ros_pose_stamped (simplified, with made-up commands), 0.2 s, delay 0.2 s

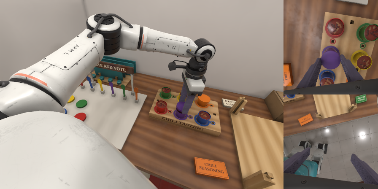R 299 -250 387, 0 0 -100, 0 -100 0, 128. L 547 175 106, 0 0 -100, 77 64 0, 59. Base. Head 43 42. Camera 131 56 527, 54 50 -67, 68 -74 0
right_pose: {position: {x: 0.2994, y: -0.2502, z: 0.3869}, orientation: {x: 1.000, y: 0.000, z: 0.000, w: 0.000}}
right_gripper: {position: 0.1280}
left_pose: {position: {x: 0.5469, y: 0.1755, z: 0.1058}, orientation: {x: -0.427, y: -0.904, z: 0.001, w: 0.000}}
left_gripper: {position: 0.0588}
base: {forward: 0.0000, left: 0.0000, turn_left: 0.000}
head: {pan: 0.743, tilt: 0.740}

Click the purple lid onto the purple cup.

right_pose: {position: {x: 0.2994, y: -0.2504, z: 0.3862}, orientation: {x: 1.000, y: 0.000, z: 0.000, w: 0.000}}
left_pose: {position: {x: 0.5471, y: 0.1761, z: 0.0996}, orientation: {x: -0.427, y: -0.904, z: 0.001, w: -0.001}}
left_gripper: {position: 0.0490}
